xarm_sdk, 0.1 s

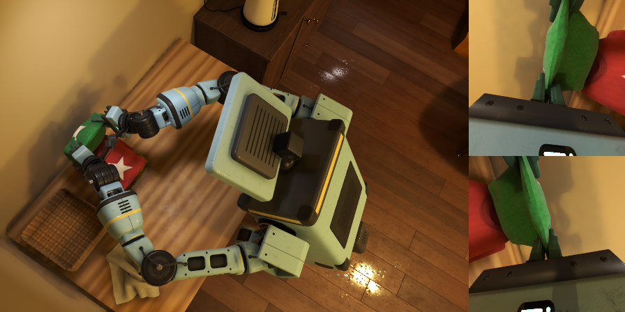R 775 74 230, 89 10 -45, 46 -6 89, 8. L 788 183 227, 81 -37 -45, -46 7 -88, 9. Base. Camera 228 480 1412, 6 -38 -92, -92 -38 10
right.set_servo_cartesian([774.8, 73.6, 229.5, 117.1, -6.0, 93.6])
right.set_gripper_position(65)
left.set_servo_cartesian([788.0, 182.7, 227.4, -117.2, -6.6, -111.1])
left.set_gripper_position(66)
base.move(0.0, 0.0, 0.0)

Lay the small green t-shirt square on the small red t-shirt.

right.set_servo_cartesian([767.0, 74.6, 218.4, 116.4, -5.9, 93.7])
right.set_gripper_position(37)
left.set_servo_cartesian([781.0, 184.2, 217.2, -116.5, -6.5, -111.2])
left.set_gripper_position(37)
base.move(-0.1, -0.1, 0.0)
